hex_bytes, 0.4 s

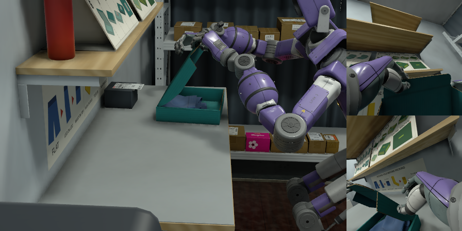R 63 458 2117, -13 46 -88, -94 -34 -4, 36, tips 15 21 125, 21 72 125, 4 72 125, -13 73 122. L 93 380 1871, -59 29 75, 41 91 -3, 0, tips 19 -39 124, 25 -54 126, 5 -50 124, -12 -50 120. Base. Camera 655, 0 33 94, 100 -1 0

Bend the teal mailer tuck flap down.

800800800800800800A008008008008008008008008008008008008007F184B8129F78029E8FFF7F47F27F88008008007FF7EA806800800800800800800
